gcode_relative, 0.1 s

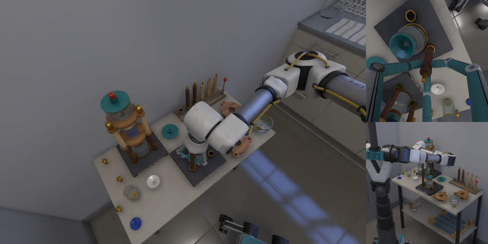R 495 -225 176, 10 -4 -99, 1 100 -4, 17, tips 0 -16 199, 13 7 199, -12 7 198. Base. Camera 395 33 835, 26 -50 -83, -92 -40 -4

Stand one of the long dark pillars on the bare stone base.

G91 G1 X-0.1 Y0.0 Z-2.0 A0.0 B0.0 C0.0 S1.7
